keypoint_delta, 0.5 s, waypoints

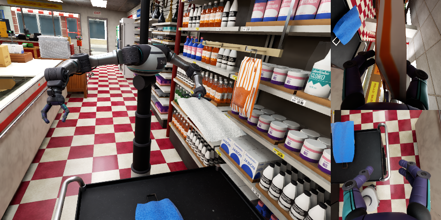R -365 313 605, 18 80 -58, -95 0 -30, 40, tips 0 -26 96, 8 25 97, -8 25 97. L 201 315 932, -21 8 -97, 4 -99 -9, 32, tips 0 22 95, 8 -22 96, -8 -21 96. Camera 1560, 3 37 93, 100 -8 0

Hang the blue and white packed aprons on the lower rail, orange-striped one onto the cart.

R500484500503500501495500498t500500500i500500500m500500500 L499485500500511502501482499t500463474i500534483m500533483
